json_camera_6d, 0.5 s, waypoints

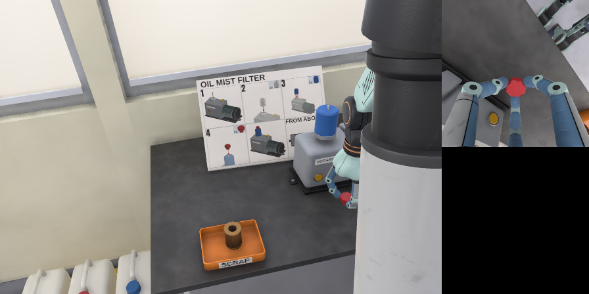R 329 129 821, 8 82 57, -89 32 -33, 29, tips 0 -22 146, 21 12 146, -18 11 146. Base. Camera 1408, -8 -82 -57
{"arm": {"position": [0.329, 0.129, 0.821], "rotation": [0.448, 0.483, -0.753, -0.890, 0.320, -0.325], "gripper": 0.029, "thumb": [0.000, -0.022, 0.146], "index": [0.021, 0.012, 0.146], "middle": [-0.018, 0.011, 0.146]}, "base": [0.000, 0.000, 0.000]}

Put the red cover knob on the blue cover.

{"arm": {"position": [0.309, -0.040, 0.743], "rotation": [0.798, 0.294, -0.526, -0.597, 0.504, -0.625], "gripper": 0.015, "thumb": [0.000, -0.002, 0.136], "index": [-0.005, -0.003, 0.131], "middle": [0.006, -0.003, 0.130]}, "base": [0.000, 0.000, 0.000]}
